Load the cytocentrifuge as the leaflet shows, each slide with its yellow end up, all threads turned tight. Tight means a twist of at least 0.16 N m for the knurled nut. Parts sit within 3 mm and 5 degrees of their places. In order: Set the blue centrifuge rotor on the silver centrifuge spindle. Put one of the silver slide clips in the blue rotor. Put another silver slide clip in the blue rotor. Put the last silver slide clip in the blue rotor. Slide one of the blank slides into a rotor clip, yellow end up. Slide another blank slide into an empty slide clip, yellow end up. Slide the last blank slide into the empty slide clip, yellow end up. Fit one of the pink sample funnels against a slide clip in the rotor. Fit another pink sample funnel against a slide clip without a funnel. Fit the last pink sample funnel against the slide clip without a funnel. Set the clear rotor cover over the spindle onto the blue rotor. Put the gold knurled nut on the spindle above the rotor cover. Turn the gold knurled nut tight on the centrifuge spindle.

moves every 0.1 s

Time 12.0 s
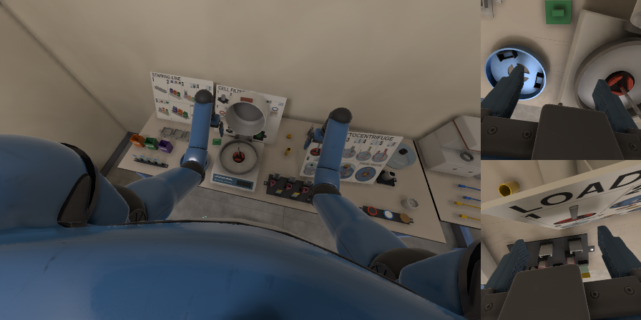C562 R597677359500600500598500478094e572635285 L463677386500600500598500478094e455637309

hold
R500497500 L500497500
R500490500e500491500 L500490500e500491500
R500481500e500482500 L500482500e500482500
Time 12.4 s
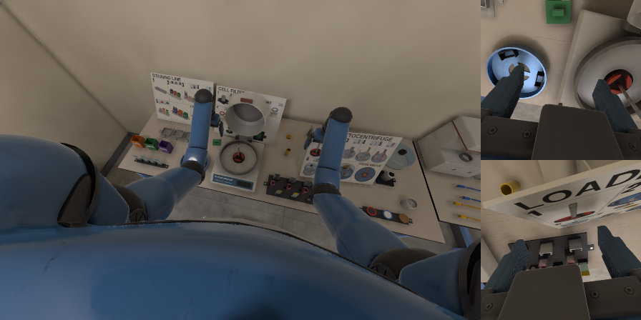C562 R597676359500600500598500478094e572637285 L463676386500600500598500478094e455638309

R500476499e500478500 L500476499e500478500
R500475499e500479500 L500475499e500479501
R500478499e500480500 L500477499e500480501
R500483500e500481500 L500482500e500481499
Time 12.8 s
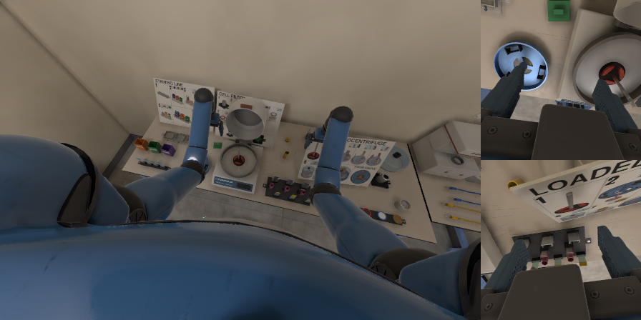C562 R597675359500600500598500478094e572636286 L463675386500600500598500478094e455638309

R500490500e500484499 L500490500e500484498
hold
hold
hold
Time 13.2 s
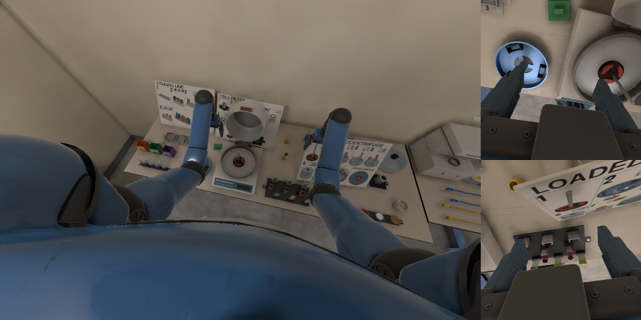C562 R597677359500600500598500478094e572635285 L463677386500600500598500478094e455637309

hold
hold
R497503495 L494505495501498500500
R494508487 L487512490503495499494
R489516476 L477522482505491499500
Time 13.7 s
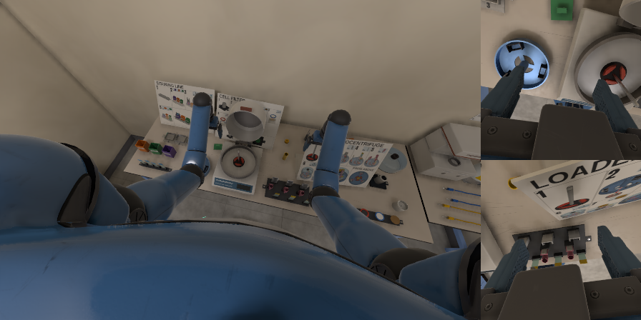C562 R596679356500600500598500478094e570637282 L460679384500600502598500482094e453639305

R485520467500501500500 L468529475507489499489
R483522460 L464532472508487500500
R483521456 L463533472509487500484
R482518455500501500500 L464534472509487500500
